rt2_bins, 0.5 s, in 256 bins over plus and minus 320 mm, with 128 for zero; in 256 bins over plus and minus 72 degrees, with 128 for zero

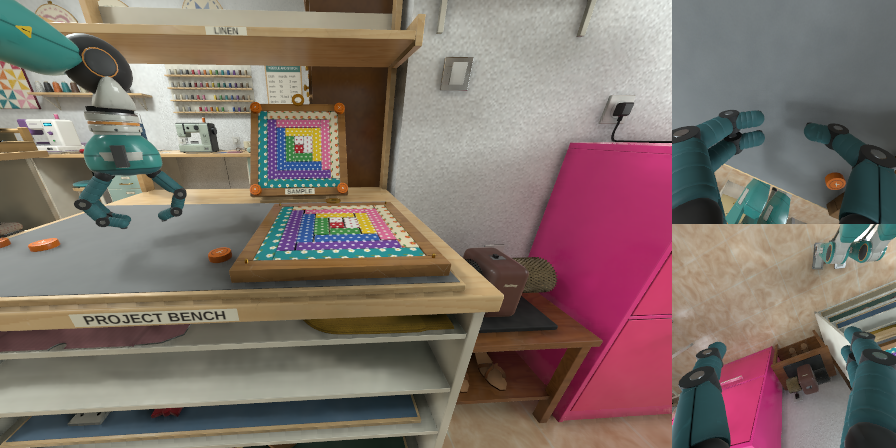R 294 -419 335, 0 0 -100, 0 100 0, 126, tips 0 -75 146, 12 74 147, -12 74 147. L 438 463 50, -2 2 -100, 78 -63 -3, 39, tips 0 29 130, 12 -27 131, -12 -27 131. Base. Head 18 22. Camera 188 28 198, 88 28 -37, 30 -95 0

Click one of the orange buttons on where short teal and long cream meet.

0 128 128 128 128 128 128 0 128 128 128 128 128 128 128 128 128 106 176 126 129 130 87 176 128 128 128 128 128 128 128 128 128 128 128 128 128 128
